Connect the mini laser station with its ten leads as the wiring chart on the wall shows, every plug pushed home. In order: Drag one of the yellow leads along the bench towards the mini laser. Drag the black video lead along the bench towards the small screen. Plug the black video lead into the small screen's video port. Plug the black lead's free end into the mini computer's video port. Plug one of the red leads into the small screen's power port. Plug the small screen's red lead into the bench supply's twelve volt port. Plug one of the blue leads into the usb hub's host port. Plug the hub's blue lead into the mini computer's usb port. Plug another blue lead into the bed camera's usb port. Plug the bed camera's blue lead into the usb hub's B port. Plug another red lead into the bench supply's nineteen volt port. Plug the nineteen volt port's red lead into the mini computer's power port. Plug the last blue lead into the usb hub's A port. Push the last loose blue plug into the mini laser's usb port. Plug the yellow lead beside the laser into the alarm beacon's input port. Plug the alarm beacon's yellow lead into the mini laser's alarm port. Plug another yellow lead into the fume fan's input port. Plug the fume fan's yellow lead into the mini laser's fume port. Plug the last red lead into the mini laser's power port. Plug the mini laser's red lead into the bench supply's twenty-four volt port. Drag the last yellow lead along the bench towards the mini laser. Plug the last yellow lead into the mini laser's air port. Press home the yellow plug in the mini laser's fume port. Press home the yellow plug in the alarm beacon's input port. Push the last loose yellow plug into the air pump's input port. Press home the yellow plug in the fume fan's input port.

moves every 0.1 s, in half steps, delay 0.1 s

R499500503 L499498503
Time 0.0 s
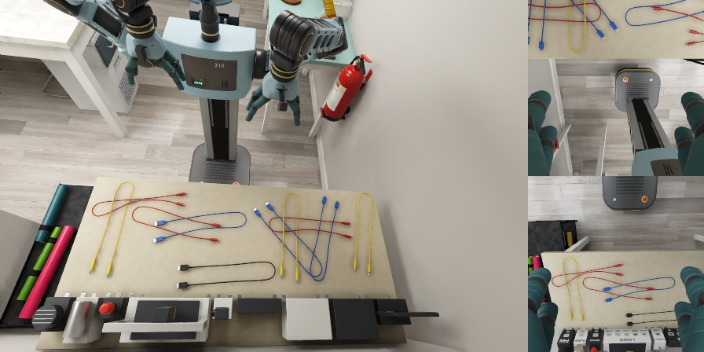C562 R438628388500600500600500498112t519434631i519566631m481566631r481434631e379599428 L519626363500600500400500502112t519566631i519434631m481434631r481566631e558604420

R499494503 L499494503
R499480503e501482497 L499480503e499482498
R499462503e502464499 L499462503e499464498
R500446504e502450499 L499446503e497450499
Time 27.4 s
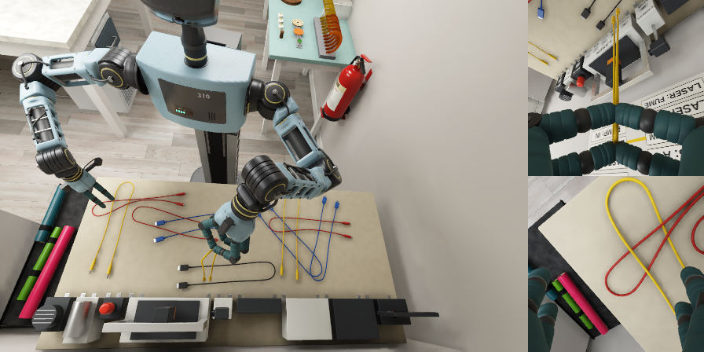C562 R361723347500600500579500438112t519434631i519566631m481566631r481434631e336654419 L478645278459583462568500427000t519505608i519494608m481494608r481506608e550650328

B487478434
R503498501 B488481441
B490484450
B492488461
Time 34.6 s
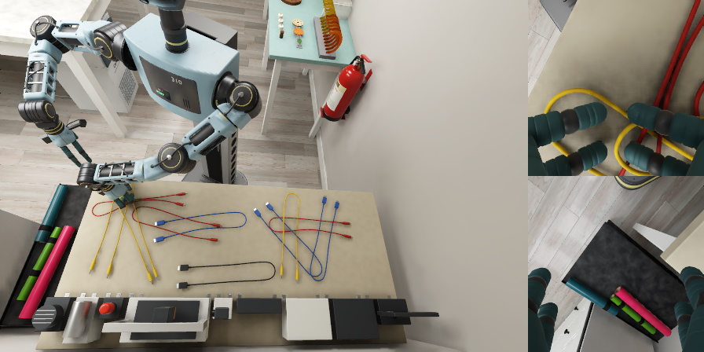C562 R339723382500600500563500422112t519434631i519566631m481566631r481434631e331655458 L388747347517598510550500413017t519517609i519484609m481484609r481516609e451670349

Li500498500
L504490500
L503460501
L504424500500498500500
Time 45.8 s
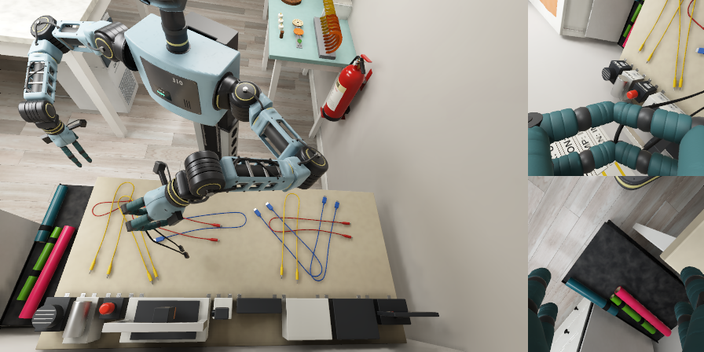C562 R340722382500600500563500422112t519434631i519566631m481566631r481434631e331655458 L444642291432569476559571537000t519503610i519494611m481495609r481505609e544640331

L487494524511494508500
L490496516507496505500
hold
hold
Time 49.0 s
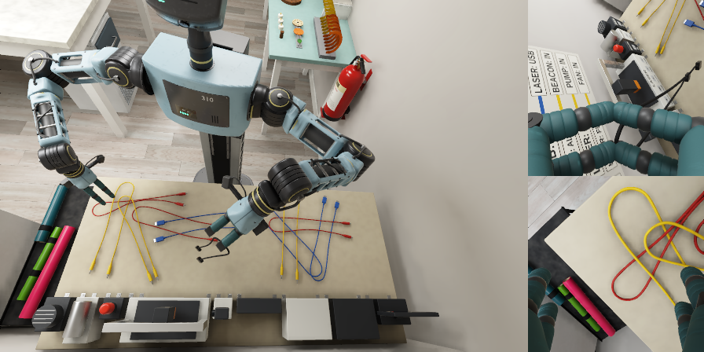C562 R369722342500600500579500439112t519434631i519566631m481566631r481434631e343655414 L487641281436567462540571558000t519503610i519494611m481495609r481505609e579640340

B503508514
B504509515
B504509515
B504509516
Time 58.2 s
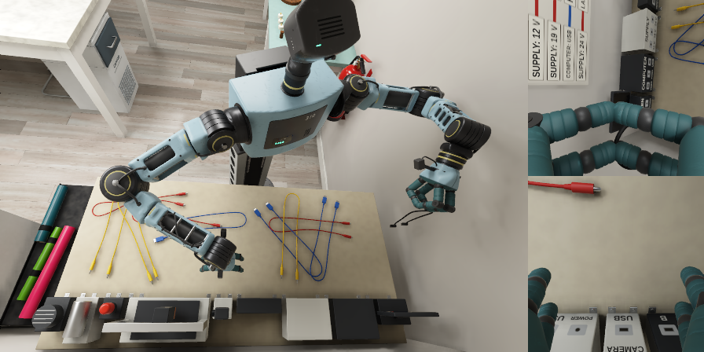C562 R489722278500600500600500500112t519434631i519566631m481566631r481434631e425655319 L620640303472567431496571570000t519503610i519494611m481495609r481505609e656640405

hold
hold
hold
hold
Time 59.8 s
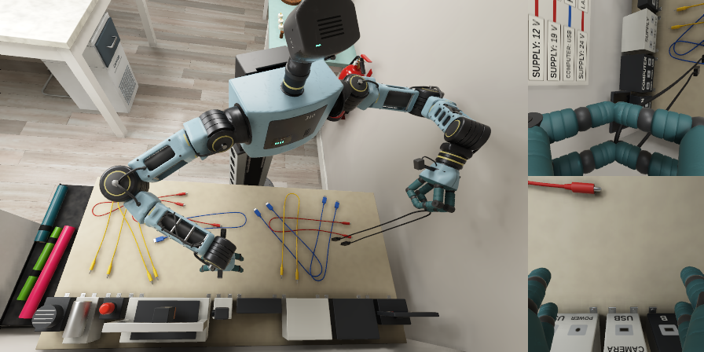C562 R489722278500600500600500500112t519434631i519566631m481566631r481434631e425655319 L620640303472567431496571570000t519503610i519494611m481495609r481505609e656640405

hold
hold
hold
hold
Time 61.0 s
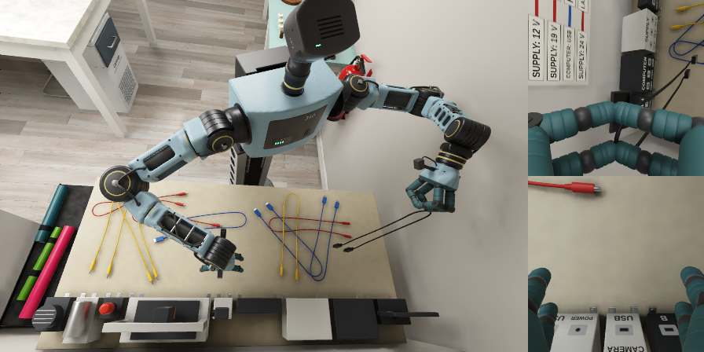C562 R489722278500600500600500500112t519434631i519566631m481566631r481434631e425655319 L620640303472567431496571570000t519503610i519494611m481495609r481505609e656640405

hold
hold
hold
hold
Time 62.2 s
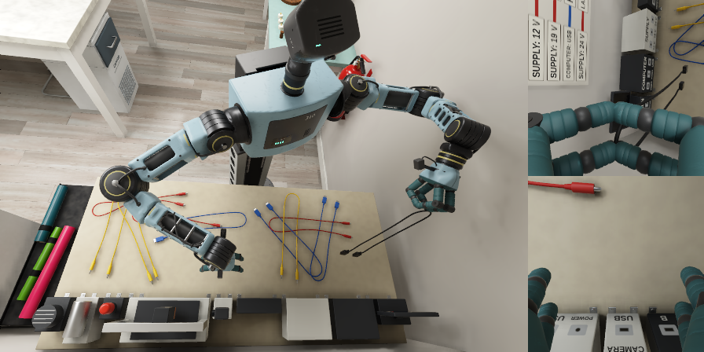C562 R489722278500600500600500500112t519434631i519566631m481566631r481434631e425655319 L620640303472567431496571570000t519503610i519494611m481495609r481505609e656640405

hold
hold
hold
hold
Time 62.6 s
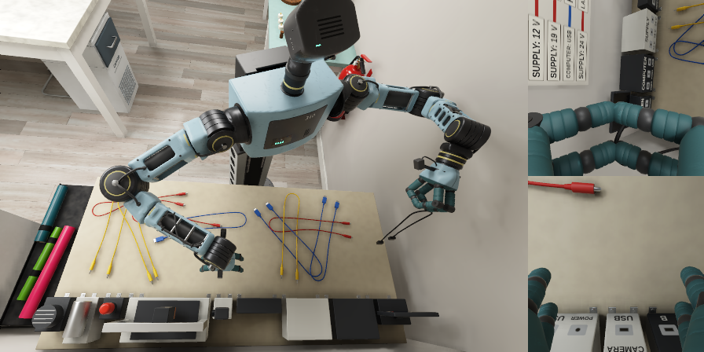C562 R489722278500600500600500500112t519434631i519566631m481566631r481434631e425655319 L620640303472567431496571570000t519503610i519494611m481495609r481505609e656640405

L501500497
L503500492499500498500
L506502481
L511504472
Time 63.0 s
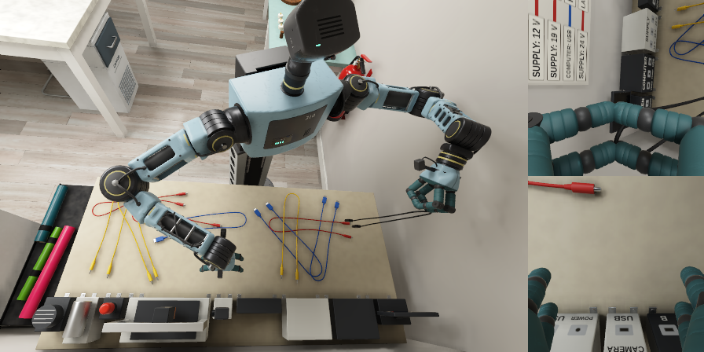C562 R489722278500600500600500500112t519434631i519566631m481566631r481434631e425655319 L620641302473567431497571570000t519503610i519494611m481495609r481505609e656640403

L515508462
L517512454
L519520448
L521528447
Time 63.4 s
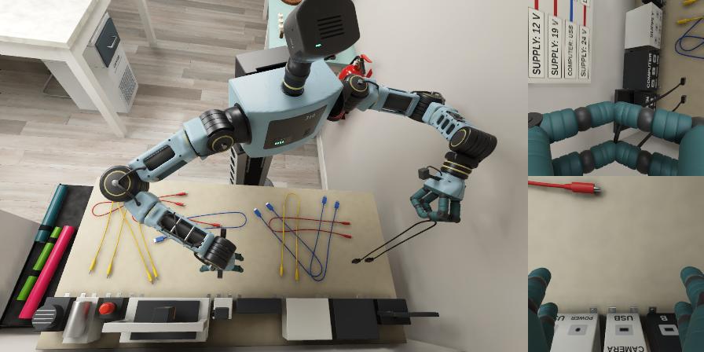C562 R489722278500600500600500500112t519434631i519566631m481566631r481434631e425655319 L623642295473567431497571570000t519503610i519494611m481495609r481505609e656641399

L523538451501498497500
L524546457505498497500
L524558466513498496500
L523566473518498496500
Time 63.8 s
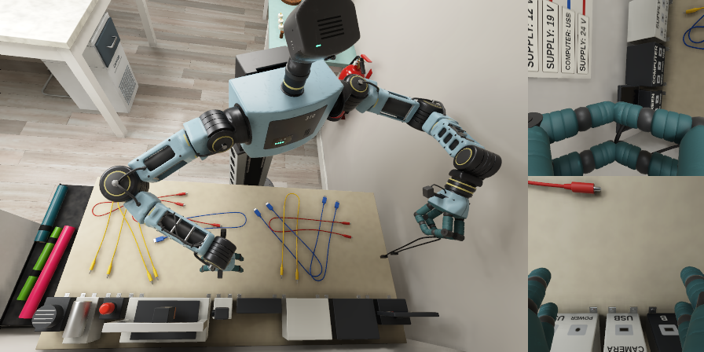C562 R489722278500600500600500500112t519434631i519566631m481566631r481434631e425655319 L627648286473568432497570571000t519503610i519494611m481495609r481505609e655643392

L521574488522498494500
L518580500526500494500
L515586522528500493500
L512592539530500494500e501508506
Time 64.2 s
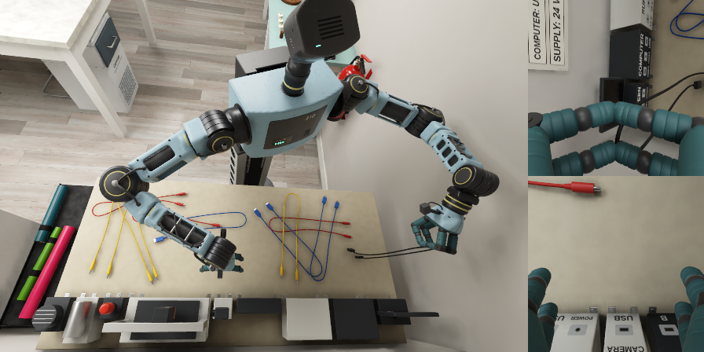C562 R489722278500600500600500500112t519434631i519566631m481566631r481434631e425655319 L631663283475578443499559581000t519503610i519494611m481495609r481505609e653646386

L509598560532498493500
L506600575535498494500
L503600588535498494500
L502600595534500497500
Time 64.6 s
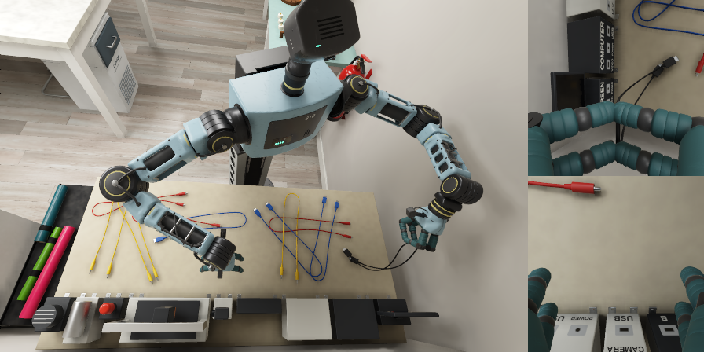C562 R489722278500600500600500500112t519434631i519566631m481566631r481434631e425655319 L632679292479588457500544590000t519503610i519494611m481495609r481505609e654648390

L501598602534500497500
L500598605534500497500
L501596606537500498500
L501596606538500499500
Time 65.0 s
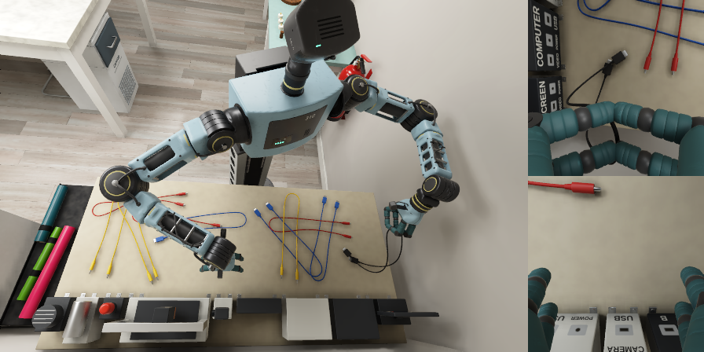C562 R489722278500600500600500500112t519434631i519566631m481566631r481434631e425655319 L633696309481595475500526597000t519503610i519494611m481495609r481505609e655650398

L500596605537500502500
L499596603530500503500
L500596600521500501500
L501596598
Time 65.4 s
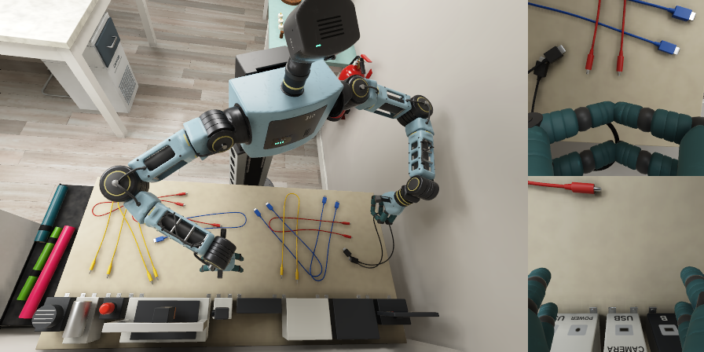C562 R489722278500600500600500500112t519434631i519566631m481566631r481434631e425655319 L633714327480598495500505600000t519503610i519494611m481495609r481505609e655652406

L499592589504500500500
L500584582
L499576572
L499568563
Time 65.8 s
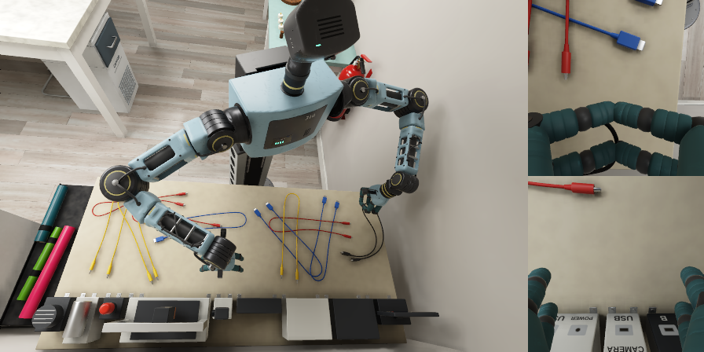C562 R489722278500600500600500500112t519434631i519566631m481566631r481434631e425655319 L633732345480598500500500600000t519503610i519494611m481495609r481505609e654652417

L501558553
L500552545
L500544536
L499536530
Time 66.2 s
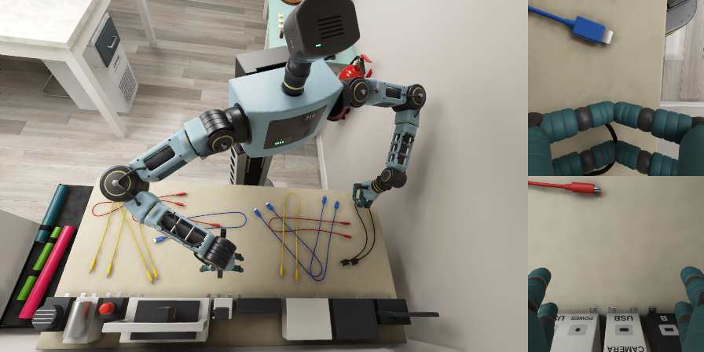C562 R489722278500600500600500500112t519434631i519566631m481566631r481434631e425655319 L633743354480598500500500600000t519503610i519494611m481495609r481505609e653652421

L499526521
L500518513
hold
hold
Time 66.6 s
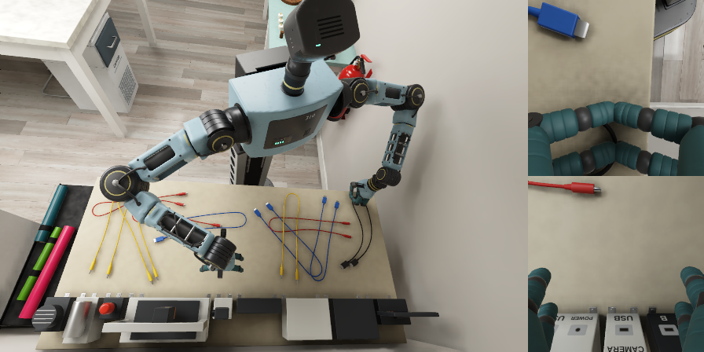C562 R489722278500600500600500500112t519434631i519566631m481566631r481434631e425655319 L633747357480598500500500600000t519503610i519494611m481495609r481505609e653652421

hold
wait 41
Lt500496495i500509491m500507493r500494493
Lt500509499i500496497m500494498r500506499
Lt500515499i500485498m500484499r500517500
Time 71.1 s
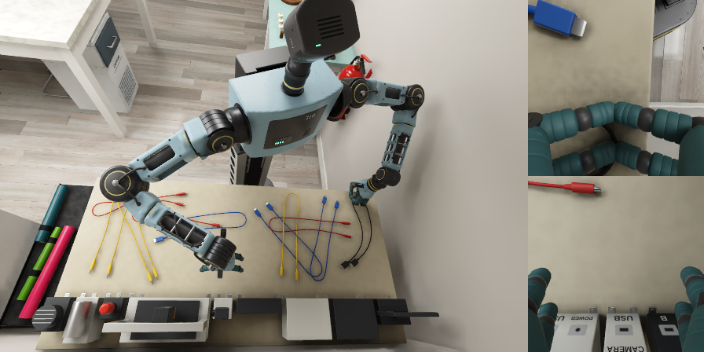C562 R489722278500600500600500500112t519434631i519566631m481566631r481434631e425655319 L633748357480598500500500600000t519504609i519494610m481494609r481505608e653652421

Lt500516500i500483500m500483501r500517501
Lt500513501m500487501
Lt500507500
hold
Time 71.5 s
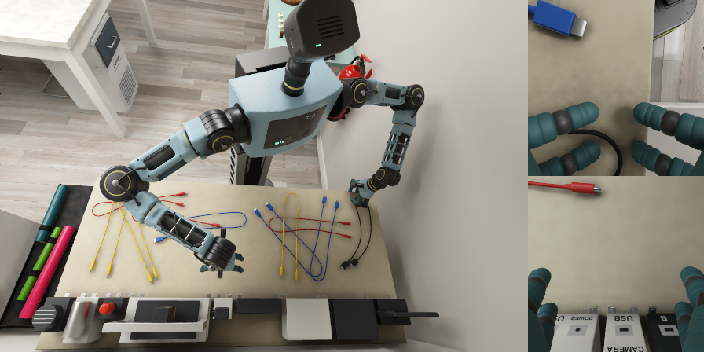C562 R489722278500600500600500500112t519434631i519566631m481566631r481434631e425655319 L633748357480598500500500600027t519521609i519478609m481479609r481521609e653652421

L498496501
L498472501
L500442500500502500500
L500440500499518498500
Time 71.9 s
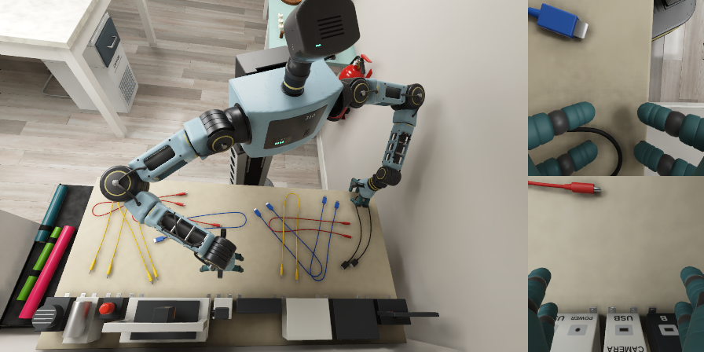C562 R489722278500600500600500500112t519434631i519566631m481566631r481434631e425655319 L633745357480598500500500600031t519523609i519477609m481477609r481523609e653652422

L499456503501536497500
L499472503500556496500
L498478501499570494500
L498480501496580493500
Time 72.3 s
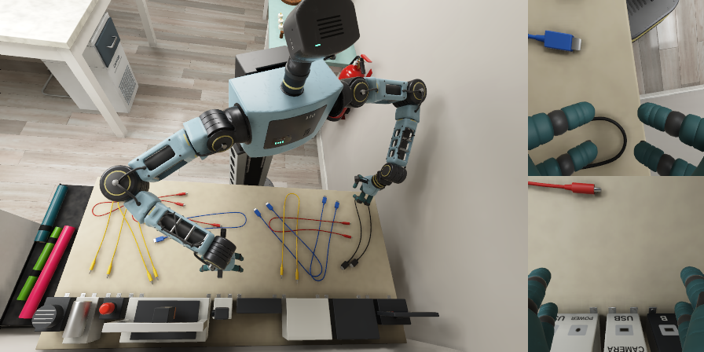C562 R489722278500600500600500500112t519434631i519566631m481566631r481434631e425655319 L633737357483598504523500597031t519523609i519477609m481477609r481523609e653649423

L498482501496582493500e504498485
L498480501496582493500
L498480501496582493500
L496480502496582495500
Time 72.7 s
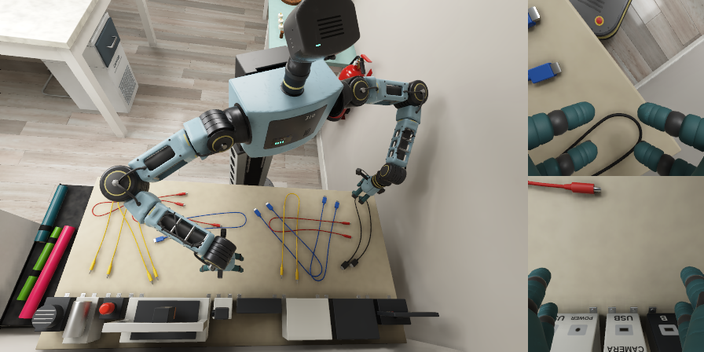C562 R489722278500600500600500500112t519434631i519566631m481566631r481434631e425655319 L633734357490599508567500574031t519523609i519477609m481477609r481523609e654649421

L496480502494582496500
L498480501492582497500
L499480503492582497500
L499480503492582497500
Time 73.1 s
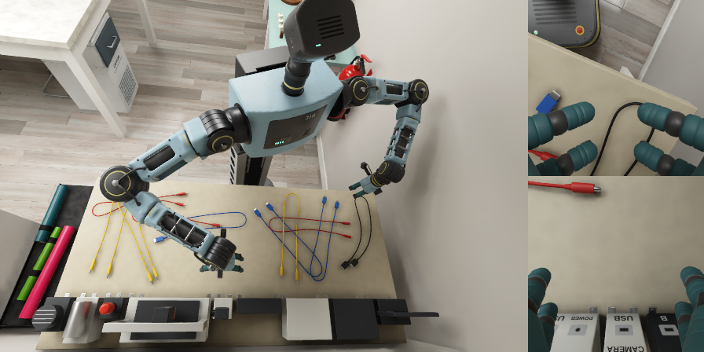C562 R489722278500600500600500500112t519434631i519566631m481566631r481434631e425655319 L633731357497600507595501532031t519523609i519477609m481477609r481523609e654648421

L499482503493582499500
L499482503493582499500
L499482503492580502500
L499482503492572502500
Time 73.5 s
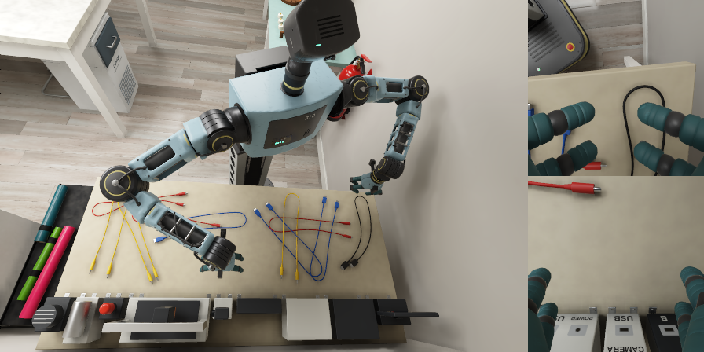C562 R489722278500600500600500500112t519434631i519566631m481566631r481434631e425655319 L633727357500600503597500477031t519523609i519477609m481477609r481523609e653646425

L499484503495560503500
L499490503496538502500
L500496500498518501500
hold
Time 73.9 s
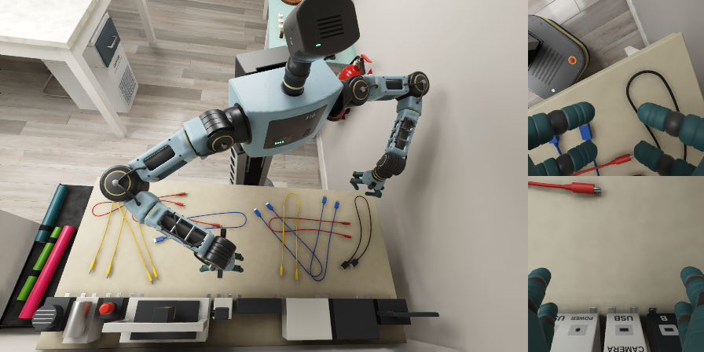C562 R489722278500600500600500500112t519434631i519566631m481566631r481434631e425655319 L633725357500600500587500451031t519523609i519477609m481477609r481523609e653644426

hold
L499498503
hold
B501500493
B503499479
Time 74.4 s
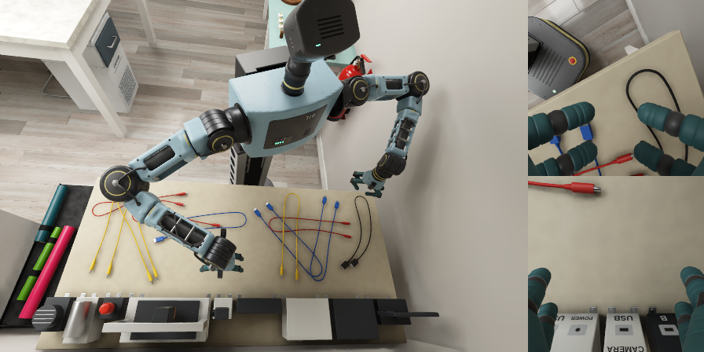C562 R489722278500600500600500500112t519434631i519566631m481566631r481434631e425655319 L633725357500600500587500450031t519523609i519477609m481477609r481523609e653644426

B506498464
B508497450
B509496440
B510495433
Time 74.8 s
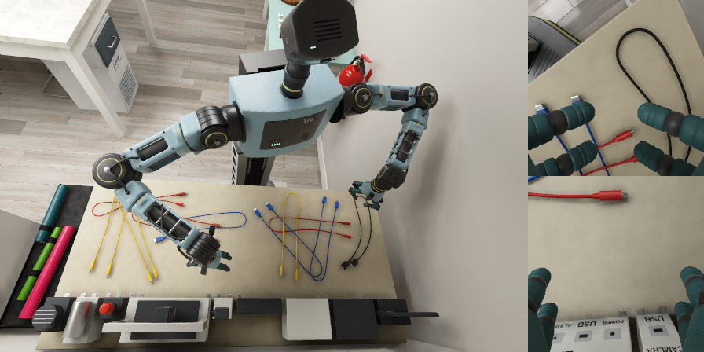C562 R475722281500600500599500488112t519434631i519566631m481566631r481434631e418655327 L628725342500600500580500440031t519523609i519477609m481477609r481523609e656644411

B510495429
B510495430
B510496435
B509497443
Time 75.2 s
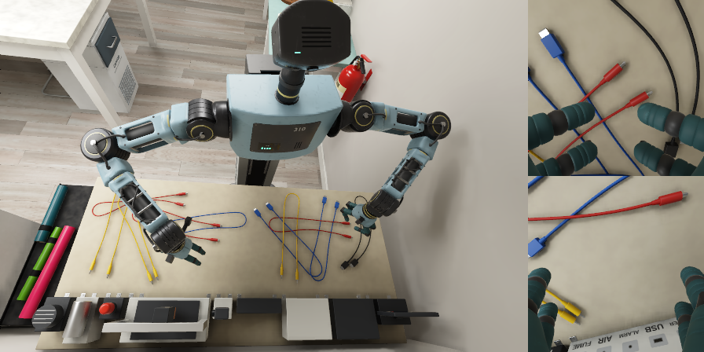C562 R452722289500600500595500467112t519434631i519566631m481566631r481434631e406655346 L614725317500600500566500425031t519523609i519477609m481477609r481523609e656644380

B507497454
B505498469
B502499485
L502500504
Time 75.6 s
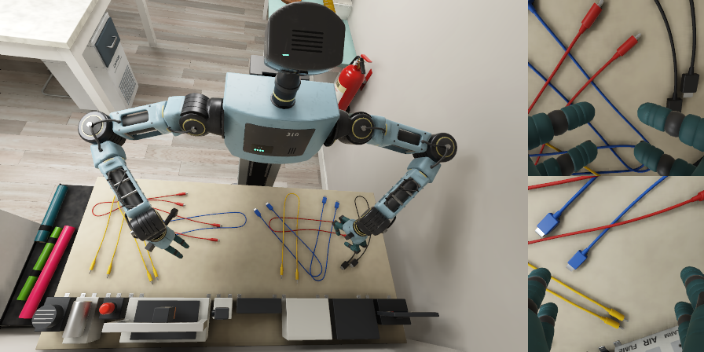C562 R439723296500600500590500456112t519434631i519566631m481566631r481434631e400655361 L603725304500600500556500417031t519523609i519477609m481477609r481523609e652644357

hold
hold
hold
hold
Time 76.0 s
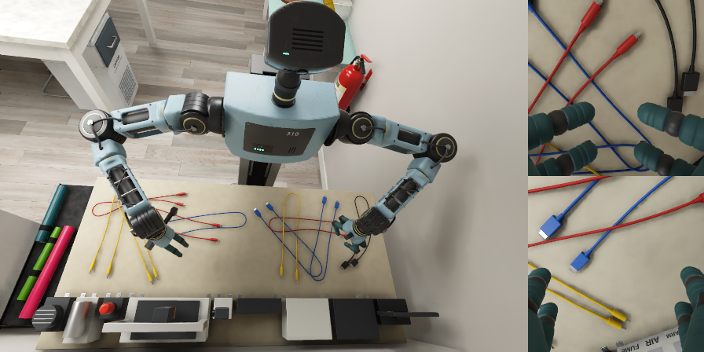C562 R440722296500600500590500456112t519434631i519566631m481566631r481434631e400655361 L604725304500600500557500418031t519523609i519477609m481477609r481523609e652644358

hold
hold
hold
L524502481
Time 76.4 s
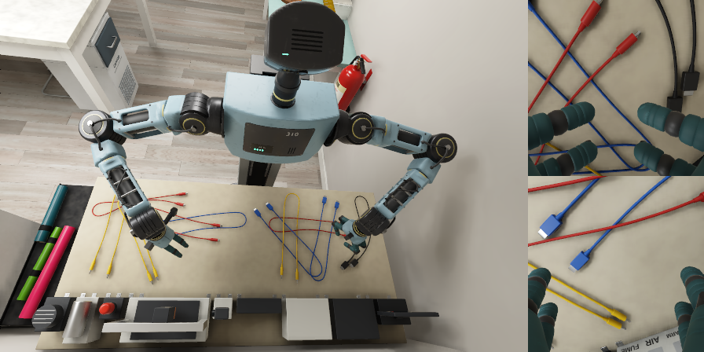C562 R440722296500600500590500456112t519434631i519566631m481566631r481434631e400655361 L604725304500600500557500418031t519523609i519477609m481477609r481523609e652644358

L549504458
L577508434
L591510422
L590508425
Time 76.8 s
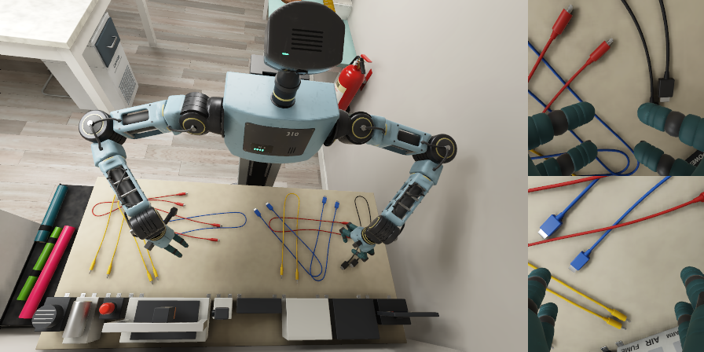C562 R440722296500600500590500456112t519434631i519566631m481566631r481434631e400655361 L615726294499600501556501417031t519523609i519477609m481477609r481523609e652645356

L577506438
L546504462
hold
hold
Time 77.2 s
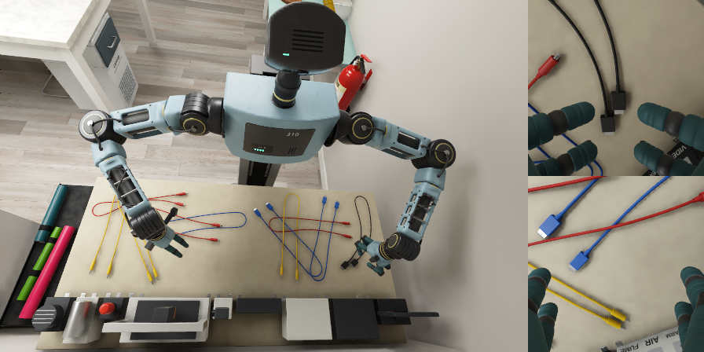C562 R440722296500600500590500456112t519434631i519566631m481566631r481434631e400655361 L625727286499600501557501418031t519523609i519477609m481477609r481523609e651646353

L501498502
hold
L501504502499498498500i500501500r500499500
L505524502499496498500t500498499i500504498m500504498r500496498
L511550499499494498500t500500501i500501500m500501500r500499500
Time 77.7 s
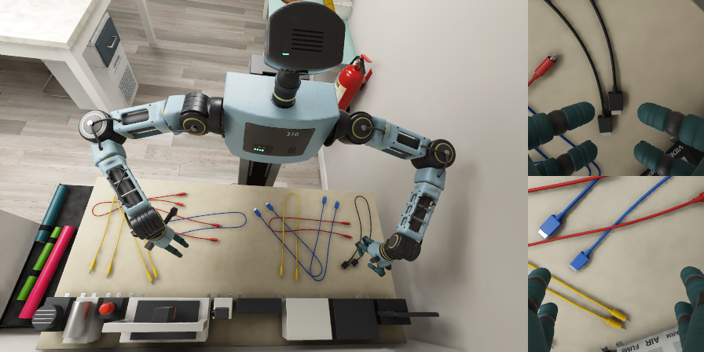C562 R440722296500600500590500456112t519434631i519566631m481566631r481434631e400655361 L625727286500600500557500418031t519523609i519477609m481477609r481523609e651646353

L513576500499494498500t500497499i500505498m500505498r500496498
L513588500499494498500t500499501i500500501m500500501r500501501
L510584502t500499500m500499501
L505566502i500498501
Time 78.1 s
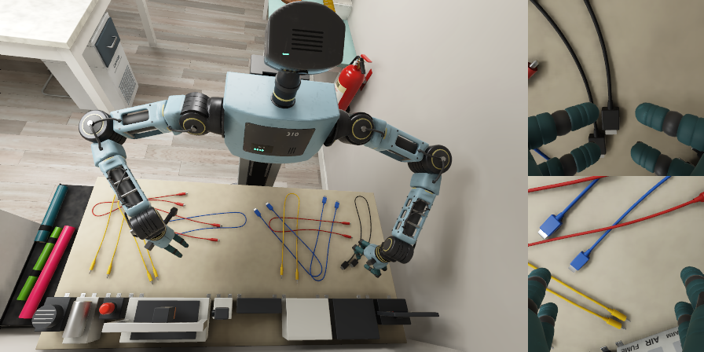C562 R440722296500600500590500456112t519434631i519566631m481566631r481434631e400655361 L627739286501600500560500420025t519521609i519480608m481480608r481520608e650650350

L501540502
hold
L500506500
L503504496
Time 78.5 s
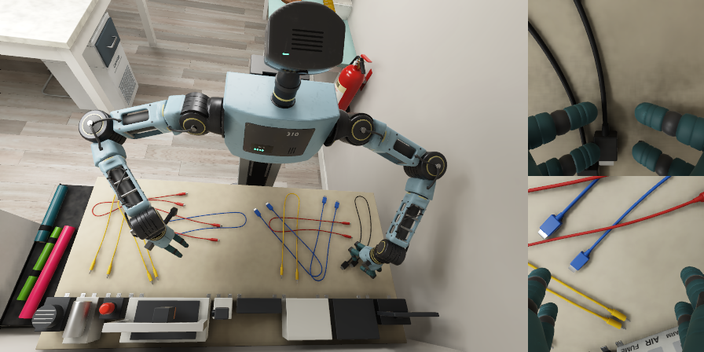C562 R440722296500600500590500456112t519434631i519566631m481566631r481434631e400655361 L628747286501600500560500420027t519521609i519478609m481480607r481521609e649654348

L506502495m500498503
L506504495m500498503
L502506499m500498504
L498512505m500498504
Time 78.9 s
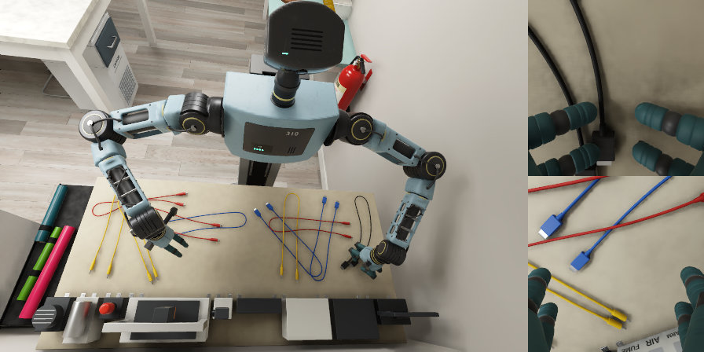C562 R439723296500600500590500456112t519434631i519566631m481566631r481434631e400655361 L628747285501600500560500420027t519521609i519478609m481479607r481521609e648654348

L498516505
L500520504m500496505
Lm500494507
Lm500493508
